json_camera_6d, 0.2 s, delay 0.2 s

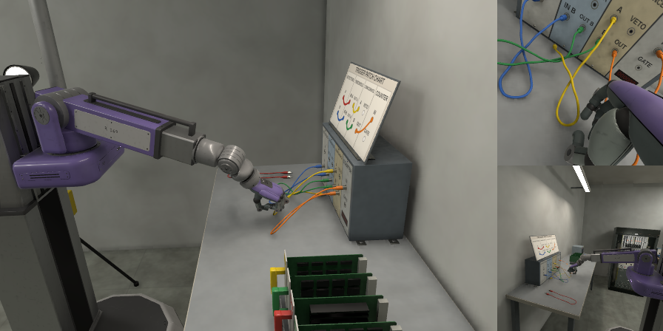R 72 144 1132, 5 87 50, 100 -5 -1, 4, tips 17 32 104, 18 66 105, 6 36 87, -9 31 78, -19 32 70. Base. Camera 589, -5 -93 -37
{"arm": {"position": [0.072, 0.144, 1.132], "rotation": [-0.021, -0.498, 0.867, 0.999, -0.051, -0.005], "gripper": 0.004, "thumb": [0.017, 0.032, 0.104], "index": [0.018, 0.066, 0.105], "middle": [0.006, 0.036, 0.087], "ring": [-0.009, 0.031, 0.078], "little": [-0.019, 0.032, 0.070]}, "base": [0.000, 0.000, 0.000]}

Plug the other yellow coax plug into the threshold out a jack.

{"arm": {"position": [0.080, 0.151, 1.148], "rotation": [-0.021, -0.499, 0.866, 0.999, -0.051, -0.005], "gripper": 0.005, "thumb": [0.017, 0.032, 0.104], "index": [0.018, 0.066, 0.105], "middle": [0.006, 0.036, 0.087], "ring": [-0.009, 0.031, 0.078], "little": [-0.018, 0.033, 0.070]}, "base": [0.000, 0.000, 0.000]}
